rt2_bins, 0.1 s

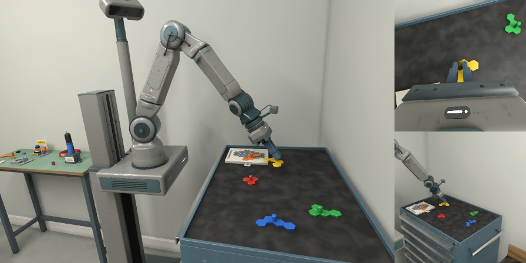R 586 -55 79, 56 -10 -82, -19 -98 -1, 11. Base. Camera 514 -874 410, -24 93 -27, 97 23 -7

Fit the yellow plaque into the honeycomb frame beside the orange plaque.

0 126 134 128 127 128 120 255 128 128 128
